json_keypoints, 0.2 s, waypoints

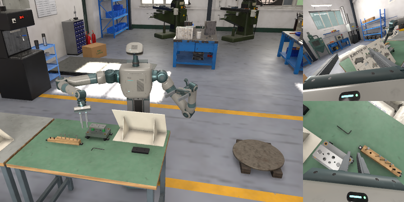R 536 -384 973, 39 12 -91, 28 -96 -1, 26. L 442 317 1184, 71 -70 -7, -71 -70 -13, 128. Base. Camera 2177 189 2002, -90 -2 -44, -2 100 -1
{"right": {"points": [489.1, -398.5, 1082.7, 529.7, -362.3, 973.3, 542.3, -406.2, 973.0]}, "left": {"points": [356.6, 401.4, 1192.6, 389.3, 265.4, 1174.6, 493.8, 368.6, 1193.4]}, "base": [0.0, 0.0, 0.000]}

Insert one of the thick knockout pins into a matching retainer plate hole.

{"right": {"points": [526.6, -412.8, 1074.4, 577.8, -394.9, 965.0, 573.4, -440.4, 965.0]}, "left": {"points": [356.5, 401.7, 1192.3, 389.2, 265.7, 1174.5, 493.6, 368.9, 1193.4]}, "base": [0.0, 0.2, 0.000]}
